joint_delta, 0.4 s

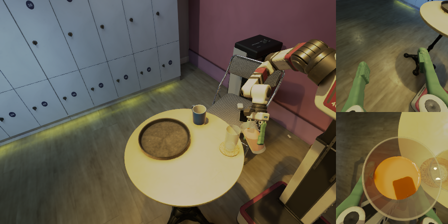R joints -39 52 133 -119 46 22, 234 -215 929, 47 44 -76, -1 -86 -50, 64. L joints 4 39 70 -79 56 -64, 480 296 919, 61 -62 -50, -56 -78 28, 100. Torso joints 825. Camera 785 139 1620, -30 -69 -66, -88 47 -8

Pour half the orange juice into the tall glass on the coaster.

R494506435651471394489 L500500499500500499500
